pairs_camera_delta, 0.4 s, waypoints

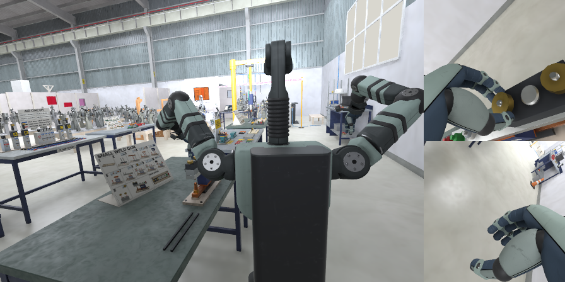R 678 -46 1090, 7 98 20, 33 -21 92, 40, tips 12 13 104, 18 66 105, 4 66 105, -10 67 102. L -83 81 1143, 6 98 19, -100 6 -1, 22, tips 12 -22 104, 20 -57 105, 5 -57 104, -8 -36 47. Base. Camera 518, -6 -98 -19

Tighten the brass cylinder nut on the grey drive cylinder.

R: position x=+0 y=+0 z=+0 rotation rx=+0.0 ry=+0.0 rz=-0.1 grip=+1 thumb thumb_x=+0 thumb_y=+1 thumb_z=+0 index index_x=+0 index_y=+0 index_z=+0 middle middle_x=+0 middle_y=+0 middle_z=+0 ring ring_x=+0 ring_y=+0 ring_z=+0 | L: position x=-1 y=+1 z=+1 rotation rx=+1.3 ry=+20.4 rz=+3.9 grip=-15 thumb thumb_x=+1 thumb_y=-12 thumb_z=-3 index index_x=-1 index_y=+9 index_z=-2 middle middle_x=+0 middle_y=+6 middle_z=-2 ring ring_x=+0 ring_y=+0 ring_z=+0 | base forward=+0 left=+0 turn_left=+0.0
